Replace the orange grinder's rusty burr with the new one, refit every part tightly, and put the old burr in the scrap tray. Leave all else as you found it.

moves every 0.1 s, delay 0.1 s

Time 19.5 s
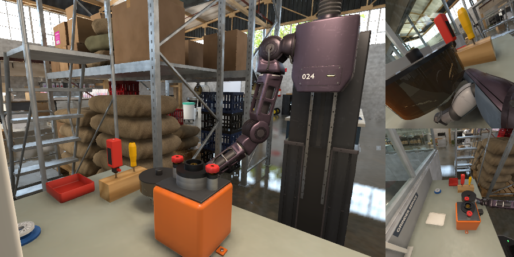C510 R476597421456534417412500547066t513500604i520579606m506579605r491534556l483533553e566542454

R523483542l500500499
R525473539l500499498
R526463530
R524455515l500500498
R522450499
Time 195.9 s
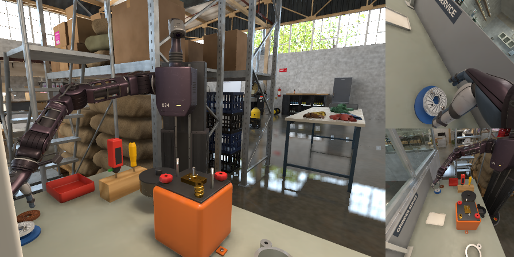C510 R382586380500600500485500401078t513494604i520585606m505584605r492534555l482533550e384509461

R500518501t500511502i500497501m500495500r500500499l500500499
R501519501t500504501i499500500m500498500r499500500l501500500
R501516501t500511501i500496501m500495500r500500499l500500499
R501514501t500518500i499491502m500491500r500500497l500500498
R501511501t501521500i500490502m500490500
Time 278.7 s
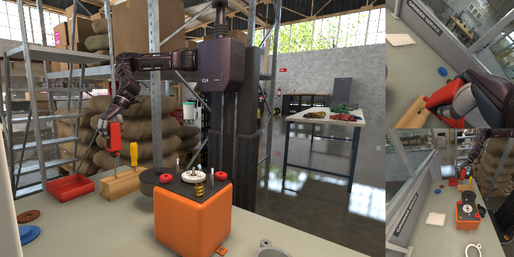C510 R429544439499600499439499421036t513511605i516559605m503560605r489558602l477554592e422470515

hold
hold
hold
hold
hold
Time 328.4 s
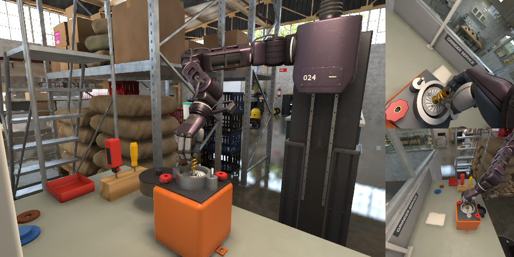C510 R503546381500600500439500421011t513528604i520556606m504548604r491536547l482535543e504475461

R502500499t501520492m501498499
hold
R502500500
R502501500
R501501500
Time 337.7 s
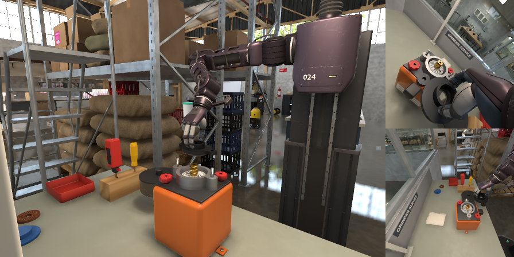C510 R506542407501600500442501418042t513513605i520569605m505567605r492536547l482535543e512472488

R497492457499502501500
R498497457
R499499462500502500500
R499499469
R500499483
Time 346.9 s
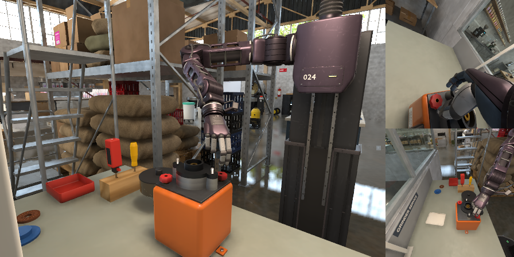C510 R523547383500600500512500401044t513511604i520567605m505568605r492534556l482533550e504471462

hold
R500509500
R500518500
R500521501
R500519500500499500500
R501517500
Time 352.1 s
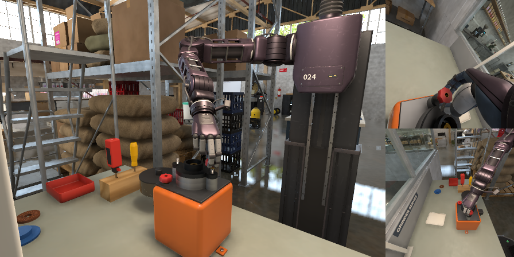C510 R515545371500600500513500401026t513519604i520558606m505556605r491536547l482535543e503467451

R503500501
hold
R501500502
hold
R500500501
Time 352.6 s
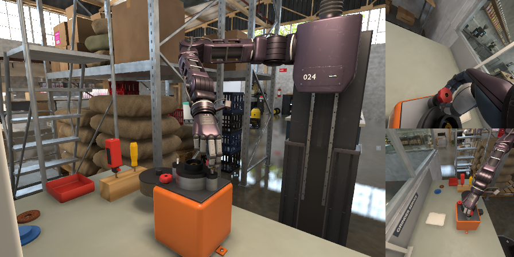C510 R515545371500600500513500401026t513519604i520559606m505556605r491536547l482535543e503467451

Rt503513497i498490498
R500500500t503515496i498489497m500494498
Rt502517496i498488497m500493498
R501501499
R502501499t501511498i499491498m500496499
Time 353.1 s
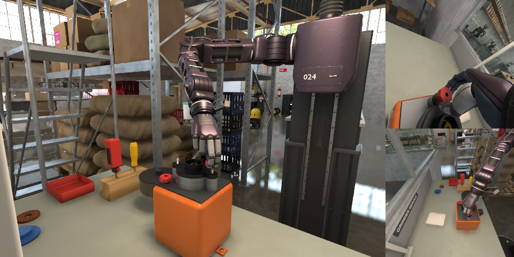C510 R515545372500600500513500401025t514520604i520559606m506556605r491536547l482535543e503467451

hold
R503499500
R503500501t501512497
R502503501
R501506501
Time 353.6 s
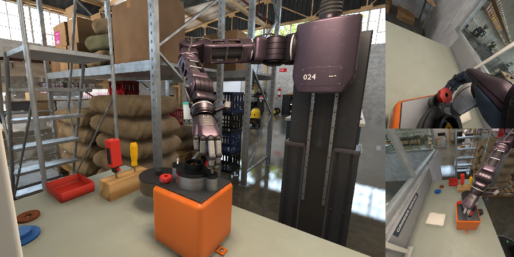C510 R515545371500600500513500401026t513519604i521559606m506556605r491536547l482535543e503467451

R501505501t503513497i498490498m499495498
Rt503515496i498489497m499494497
Rt503516496i498488497m500493497
hold
R502501501501503500500
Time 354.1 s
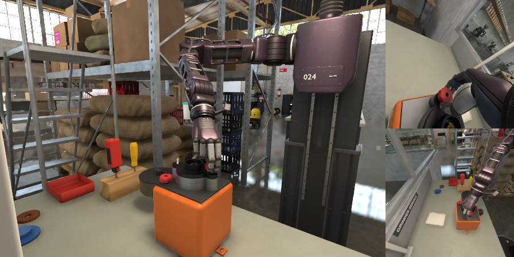C510 R515547371500600499513499401025t513520604i520559606m505557605r491536547l482535543e503468450

R503501501501514500500e501516508
R503501502501527500500e502528516
R502501502500536501500
R502501502500544501500
R502500501500547501500t504512497i498491497m500494498
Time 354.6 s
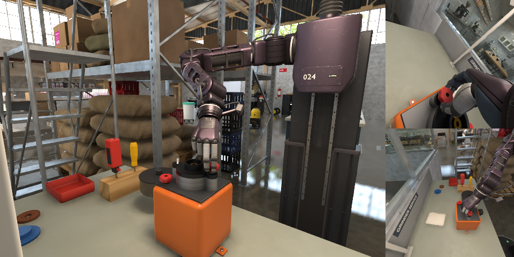C510 R515547372500600501472501404025t512520604i520559606m505557605r491536547l482535543e504477454

R502500501499532501500t501504499i499497499m500498499
Rt500499500i500501500m500501500
Rt500497500i500503500m500503500
Rt500495500i500505500m500505500
Rt501490500i500510500m500511500r500498502l501498502
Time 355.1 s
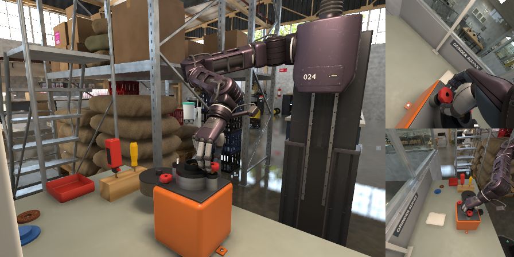C510 R515547372499600500439500421030t511518604i520561605m505559605r491536547l482535543e505483451

Rt501493500i500507500r500497503l500499502
Rm500505500r500500504l500499504
Rr500500503l500499503
Rl500500502
Rr500500502l501499503
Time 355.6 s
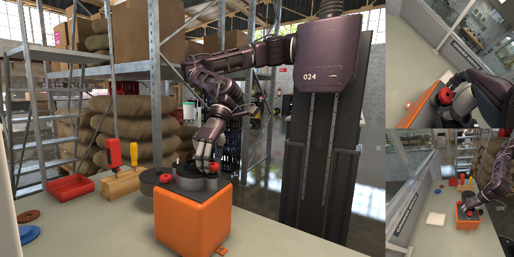C510 R515547372499600500439500421046t512510604i520569605m506569605r491534552l481534547e505483451

hold
Ri500499500r500500502
Rr500500502l500500501
hold
R501500499
R500500493500500499500r500499501
R500500486
R501500480
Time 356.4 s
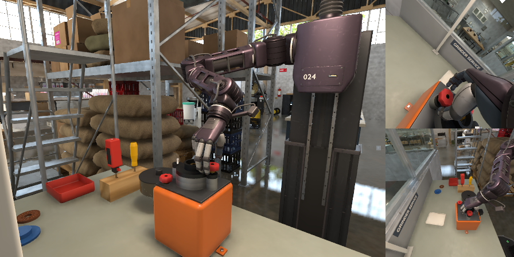C510 R515547370500600500439500421046t512510604i520568605m506569605r491534555l482533550e505483450

R501500478
R495500479t502505501
R486500484t501508501
R480500495t499510501e499495499
R479500505t496509500e497492508
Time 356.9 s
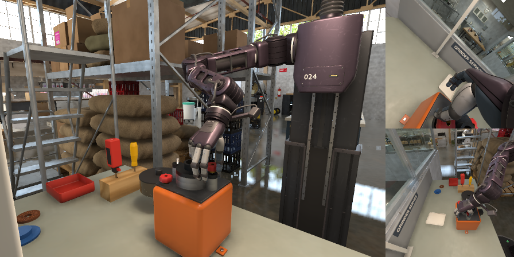C510 R512548361501600500439500420049t517507605i520568605m506569605r491533556l482533550e506484442

R485500516t493506499
R494501522t492500499
R506501521t493495500
R516501516t495492500
R522501506t499489501
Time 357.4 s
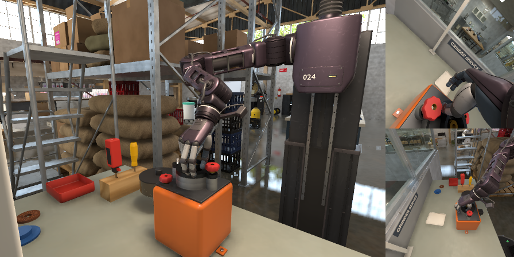C510 R508548368500600500439500421037t509519604i520568605m506569605r491533556l482533550e504482448

R523500496t502489501
R518500486t506491501
R509500480t510497501
R497500480t511503501
R487499484t509508501
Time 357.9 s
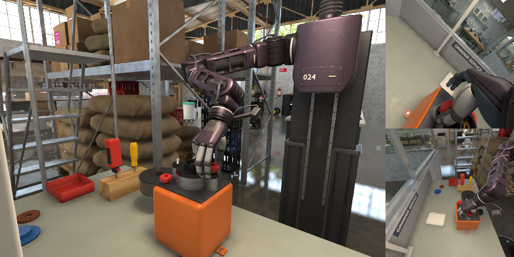C510 R515548364500600500440500420056t510500604i520568605m506569605r491533556l482533550e505484444

R481500494t504511500
R479500504t499512500
R484500515t495510500
R493501521t490505500
R505501522t490497501e498496517
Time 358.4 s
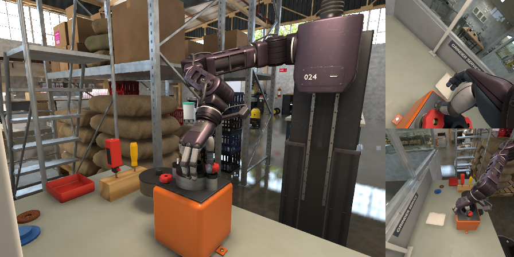C510 R507548364501600500439500421037t522519604i520568605m506569605r491533556l482533550e505483445

R515502518t490491501
R522502508t494485501
R524501497t499484501
R519500486t504487501
R510500479t509493501
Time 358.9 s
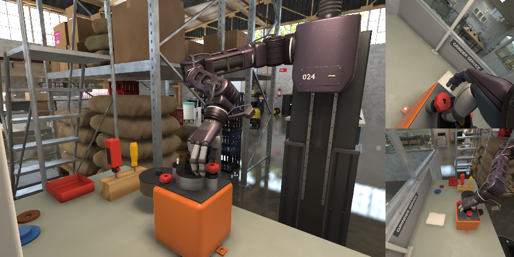C510 R514548368500600500439500421049t502507603i520568605m506569605r491533556l482533550e505483448

R498500479t511501501
R487499484t510507501
R480500494t505510500
R479500504t500511500
R484500515t495510500
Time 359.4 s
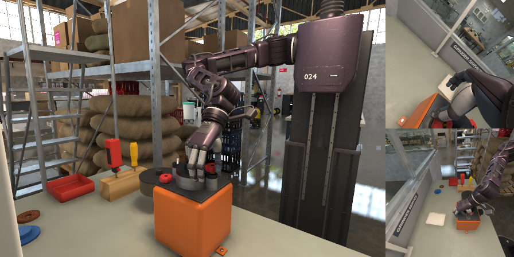C510 R510548361501600500439500420051t523505604i520568605m506569605r491533556l482533550e506484442

R492501522t490505500
R504502523t488498501e498497516
R515503519t488490501
R523502509t492485502
R524501497t498484501
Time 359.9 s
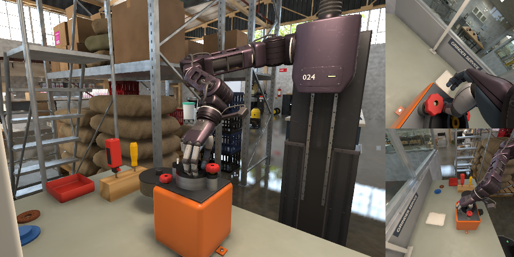C510 R509548369500600500439500421036t508520603i520568605m506569605r491533556l482533550e504482449

R518500485t504487501
R510500479t508494501
R498500480t511501501
R487500484t509507501
R480500494t505510501
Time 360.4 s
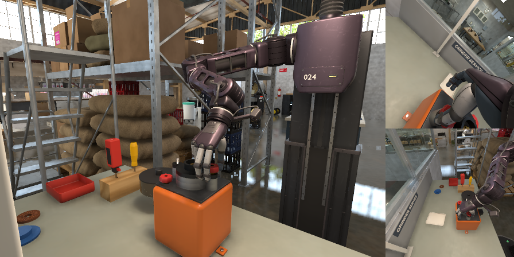C510 R514548362501600500439501420058t514498604i520568605m506569605r491533556l482533550e506484443

R478500504t499512500
R484500515t494511500
R492501522t489507500
R504502523t487499500e498496517
R515503519t488491501
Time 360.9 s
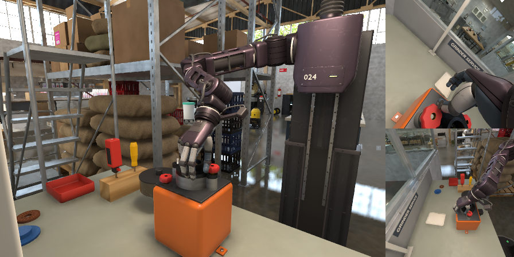C510 R507548366500600500439500421034t518522603i520568605m506569605r491533556l482533550e505483447

R522502508t493486501
R524501496t499484501
R518500486t504487501
R510500480t509494501
R499500479t513501502
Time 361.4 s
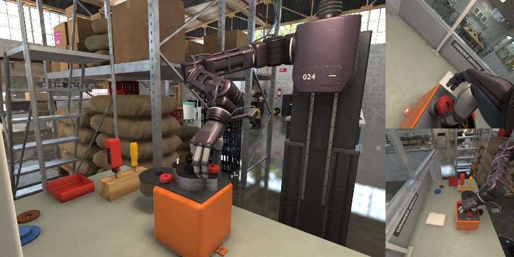C510 R514549367500600501439500421054t499502603i520568605m506569605r491533556l482533550e505484446

R490499481t518506502
R483499486t521513503
R480500492t521521502
R483500500t518527501
R489500506t513533500
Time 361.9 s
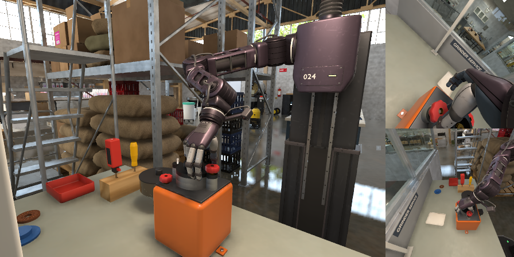C510 R510549366501600501440501420068t513488602i520568605m506569605r491533556l482533550e505484444

R498500508t507535498
R507500506t503534496e499498508
R514500499t501531495e500500499
R517500491t500527495e501502491
R513499482t502523495
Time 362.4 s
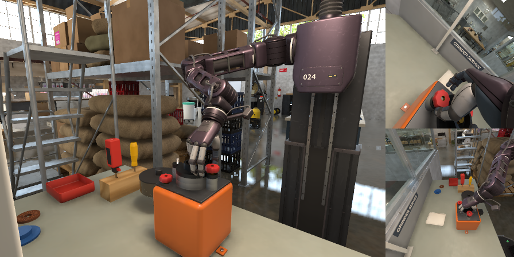C510 R513549370500600501440501420047t515509603i520568605m506569605r491533556l482533550e505483449

R507499475t506521496
R497499472
R488499473t516524497
R481499480t519529496
R477499487t520535496
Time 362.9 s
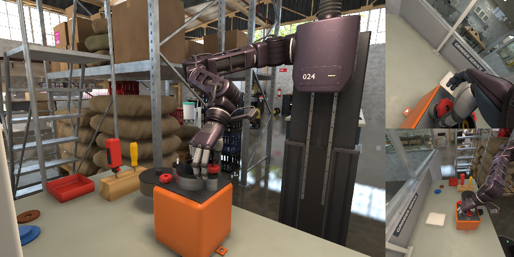C510 R513549366501600502440502420059t504497603i520568605m506569605r491533556l482533550e506484443

R479499495t517540495
R502504491501500500500t513537496i500506500m500506500
Rt507539496
Rt508538495
hold
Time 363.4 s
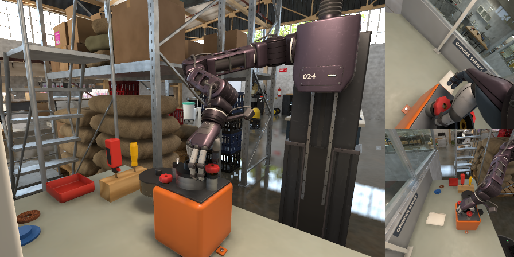C510 R512549367502600503441504419064t511497604i520573605m506574605r491533556l482533550e505484445

hold
R501501494498495501500t505510501i500495500m500495500
R504500499497488501500t503504501
R505500503496485501500t502501500i500495500m500495500
R506500508497483501500t502507501i499500500m500499500
